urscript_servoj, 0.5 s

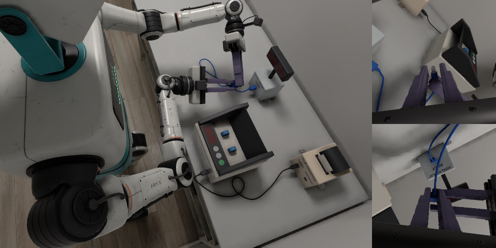R joints 38 -9 -85 81 -42 -90 121, 527 106 120, 98 -7 -20, 17 82 54, 15. L joints 46 21 -20 60 91 -94 158, 551 101 136, -7 -87 -48, -56 -36 74, 24. Torso joints 348. Base. Camera 200 -292 797, 16 38 -91, 97 -25 6
servoj([0.6618, -0.1491, -1.4773, 1.4074, -0.7266, -1.5663, 2.1115]) # right
rq_move(226) # right
servoj([0.8001, 0.3712, -0.3563, 1.0521, 1.5877, -1.6423, 2.7541]) # left
rq_move(207) # left
set_torso([0.348])
set_base([0.000, 0.000, 0.0000])

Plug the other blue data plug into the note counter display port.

servoj([0.6626, -0.1490, -1.4779, 1.4064, -0.7258, -1.5659, 2.1107]) # right
rq_move(255) # right
servoj([0.8137, 0.3914, -0.3438, 1.0425, 1.5996, -1.6681, 2.7512]) # left
rq_move(196) # left
set_base([0.000, 0.000, -0.0001])
